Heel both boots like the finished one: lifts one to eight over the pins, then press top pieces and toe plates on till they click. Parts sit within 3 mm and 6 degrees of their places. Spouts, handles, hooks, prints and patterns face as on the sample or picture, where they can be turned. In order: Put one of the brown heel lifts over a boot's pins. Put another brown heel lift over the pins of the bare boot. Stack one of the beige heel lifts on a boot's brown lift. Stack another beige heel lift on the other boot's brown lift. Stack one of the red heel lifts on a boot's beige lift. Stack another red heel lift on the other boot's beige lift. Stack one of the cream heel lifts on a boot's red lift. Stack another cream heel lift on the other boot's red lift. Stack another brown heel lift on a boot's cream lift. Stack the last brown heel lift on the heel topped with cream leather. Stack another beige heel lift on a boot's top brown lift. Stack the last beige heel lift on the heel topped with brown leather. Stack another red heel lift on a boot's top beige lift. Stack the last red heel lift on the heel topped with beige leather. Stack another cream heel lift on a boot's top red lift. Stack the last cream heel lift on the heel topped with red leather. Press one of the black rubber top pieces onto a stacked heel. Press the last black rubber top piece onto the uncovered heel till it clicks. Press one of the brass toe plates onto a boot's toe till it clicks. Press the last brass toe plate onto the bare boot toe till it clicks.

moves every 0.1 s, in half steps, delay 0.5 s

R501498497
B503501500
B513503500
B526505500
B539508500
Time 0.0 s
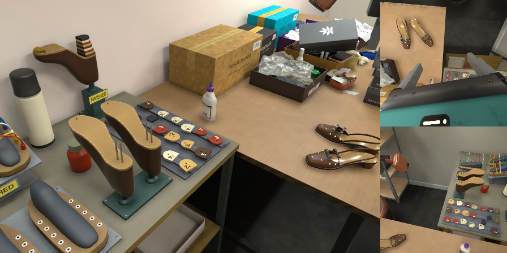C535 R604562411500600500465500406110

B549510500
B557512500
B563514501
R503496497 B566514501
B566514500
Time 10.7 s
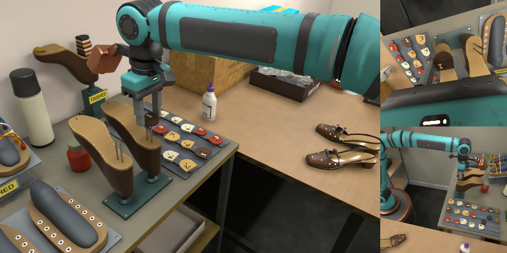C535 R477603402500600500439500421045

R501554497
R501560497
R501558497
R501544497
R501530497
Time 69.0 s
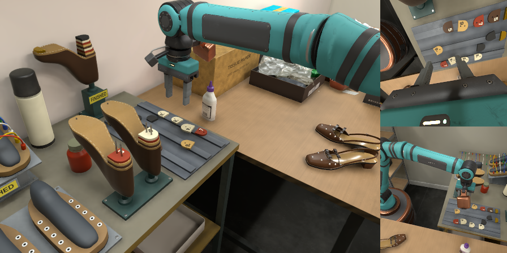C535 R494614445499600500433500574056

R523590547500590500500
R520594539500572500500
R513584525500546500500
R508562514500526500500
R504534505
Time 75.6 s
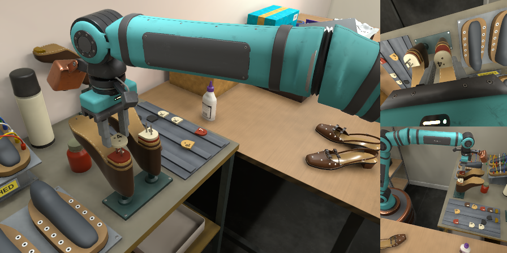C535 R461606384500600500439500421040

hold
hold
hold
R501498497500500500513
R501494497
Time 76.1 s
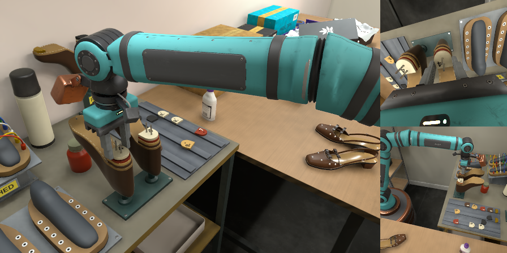C535 R461614384500600500439500421040

R501482497
R502466499
R502436499
R503404503
R506372515
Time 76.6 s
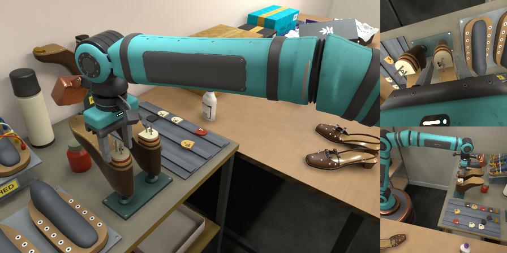C535 R461615384500600500439500421053

R512352532
R520352561
R529366590500500500520
R538398621
R546434644
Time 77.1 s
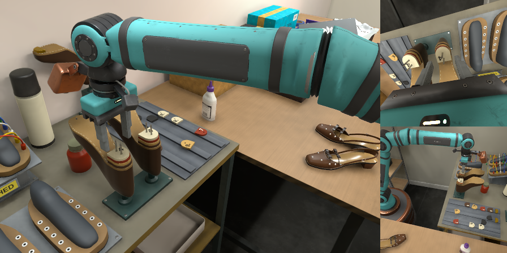C535 R461604384500600500439500420053

R551482655500498500500
R549526655
R544570643
R538602625
R531628600
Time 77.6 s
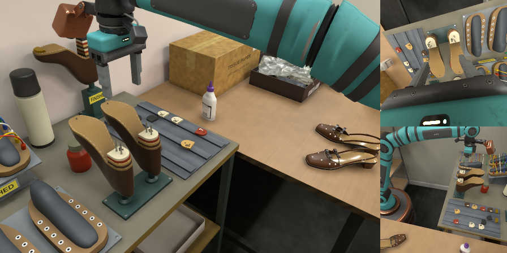C535 R466578399500600500439500420073

R526646578502498499500
R518658555
R513666538
R508666523
R504664509
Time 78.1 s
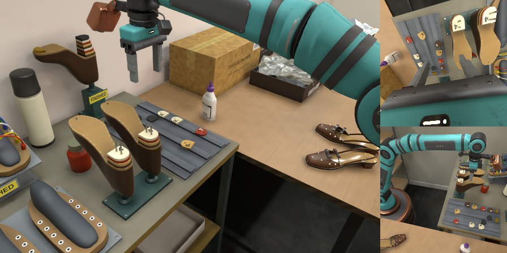C535 R475590430500600499440499420073

R501650497
R499630492
R498598490
R499568492
R499538494
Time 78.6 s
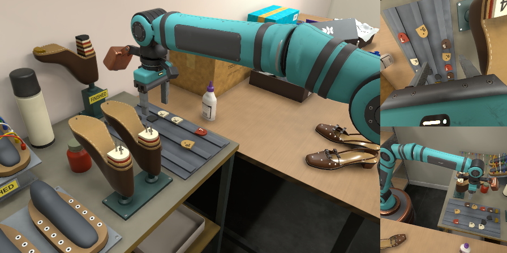C535 R477620439500600500441500419073

hold
hold
hold
hold
R501502497
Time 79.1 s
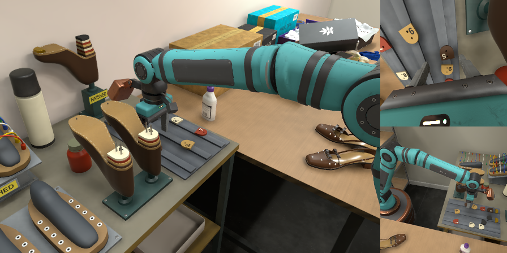C535 R477644438500600500441500419073

R501510497
R501522497
R501532497
R501532497
R501526497
R501516497
R501508497500500500460
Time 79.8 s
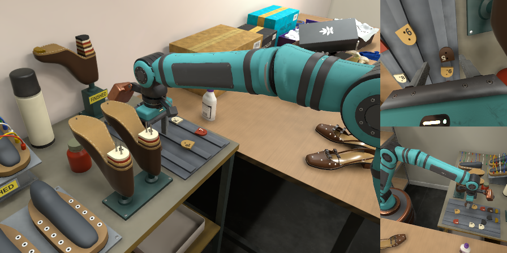C535 R477646438500600500441500419073

R501502497500500500460
R501500497500500500461
hold
hold
hold
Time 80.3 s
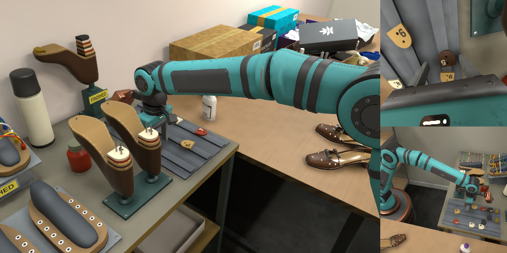C535 R477651438500600500441500419073

R501496497
R501484497
R502468499
R504434505
R507404510
R509368509
R510346502
R509332485
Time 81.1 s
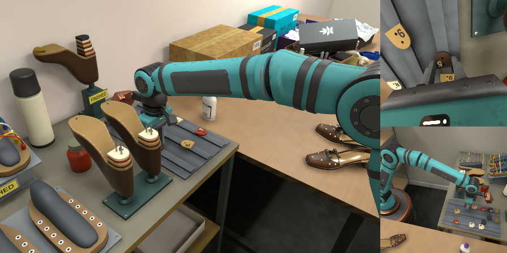C535 R477652438500600500441500419038

R507330466500502500500
R503338437
R500354410
R496384377500502500500
R494418358
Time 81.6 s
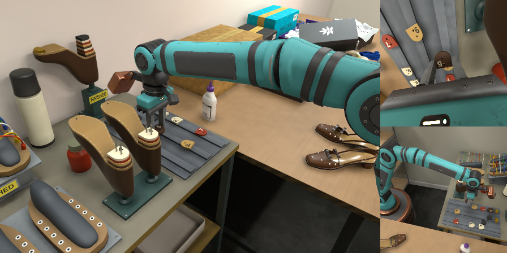C535 R478633439500600500441500419038

R491464357500502500500
R490502373
R493526411
R496534447
R500524476
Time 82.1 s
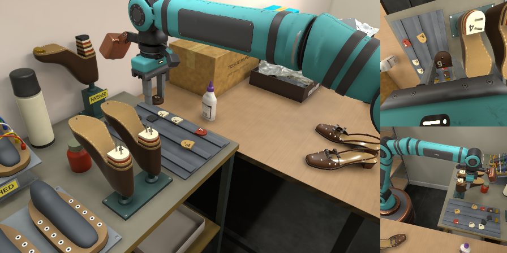C535 R478602427500600500440500420038

R500514491
hold
hold
hold
R502504499500498500500
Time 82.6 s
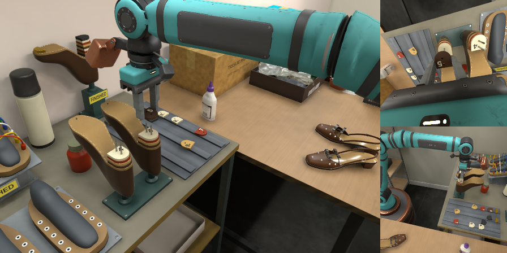C535 R476601404500600500439500421038

R502510499500494500500
R502520499
R501526497
R501534497
R501540497
R501536497
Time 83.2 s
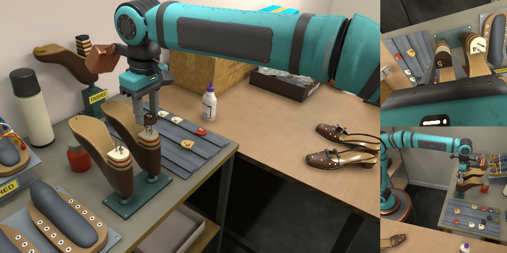C535 R476603403500600500439500421038

R501528497
R501514497
hold
hold
hold
